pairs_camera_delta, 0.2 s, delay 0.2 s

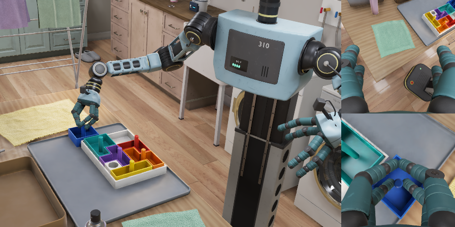R -336 40 1594, -24 94 -25, -96 -18 22, 0, tips 19 -6 131, 19 7 131, -19 14 131, -19 -13 131. L 289 85 1001, -78 49 39, 3 -59 81, 112, tips 19 66 131, 19 -66 131, -19 -66 131, -19 66 131. Base. Camera 1719, 6 -89 -45

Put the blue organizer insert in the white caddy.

R: position x=+10 y=-43 z=-24 grip=+1 thumb thumb_x=+0 thumb_y=+2 thumb_z=-1 index index_x=+0 index_y=-4 index_z=-1 middle middle_x=+0 middle_y=-6 middle_z=-2 ring ring_x=+0 ring_y=+7 ring_z=-2 | L: position x=+0 y=+0 z=+0 rotation rx=+0.0 ry=+0.0 rz=+0.0 | base forward=+0 left=+0 turn_left=+0.0
